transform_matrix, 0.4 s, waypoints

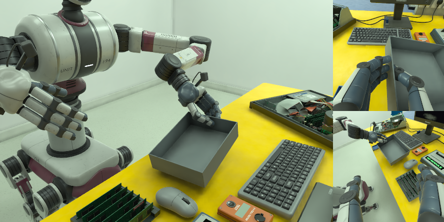R 581 -280 259, 24 79 -56, 91 -38 -15, 126, tips 0 -75 145, 23 74 147, 0 74 147, -23 74 147. L 706 131 111, 80 -3 -61, -5 -100 -2, 0, tips 0 10 144, 23 -2 144, 0 -4 145, -23 -7 146. Camera 1079 -550 480, -58 71 -40, 77 64 0
right matrix: 0.330 0.914 0.238 0.581 0.476 -0.379 0.794 -0.280 0.815 -0.148 -0.559 0.259; gripper: 0.126; thumb: 0.000 -0.075 0.145; index: 0.023 0.074 0.147; middle: 0.000 0.074 0.147; ring: -0.023 0.074 0.147
left matrix: 0.604 -0.054 0.795 0.706 -0.052 -0.998 -0.029 0.131 0.796 -0.024 -0.605 0.111; gripper: 0.000; thumb: 0.000 0.010 0.144; index: 0.023 -0.002 0.144; middle: 0.000 -0.004 0.145; ring: -0.023 -0.007 0.146

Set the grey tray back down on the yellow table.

right matrix: 0.328 0.914 0.239 0.580 0.475 -0.378 0.795 -0.280 0.816 -0.147 -0.558 0.260
left matrix: 0.594 -0.037 0.804 0.706 0.004 -0.999 -0.049 0.132 0.805 0.032 -0.593 0.049; thumb: 0.000 -0.015 0.130; index: 0.023 0.008 0.139; middle: 0.000 0.007 0.139; ring: -0.023 0.008 0.139
